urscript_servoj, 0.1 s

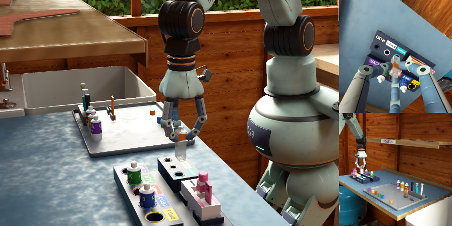R joints -36 27 97 -6 51 -52, 412 297 136, 1 -1 -100, -3 100 -1, 18, tips 0 -16 145, 15 8 146, -16 9 146. Torso joints 286. Base. Camera 718 1226 512, -27 -91 -32, -96 29 -1
servoj([-0.6227, 0.4692, 1.6861, -0.1085, 0.8882, -0.9100])
rq_move(222)
set_thumb([0.000, -0.016, 0.145])
set_index([0.015, 0.008, 0.146])
set_middle([-0.016, 0.009, 0.146])
set_torso([0.286])
set_base([0.000, 0.000, 0.0000])

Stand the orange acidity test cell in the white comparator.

servoj([-0.7062, 0.5449, 1.5468, -0.1134, 0.9592, -0.8385])
rq_move(248)
set_thumb([0.000, -0.010, 0.143])
set_index([0.004, 0.004, 0.141])
set_middle([-0.006, 0.004, 0.141])
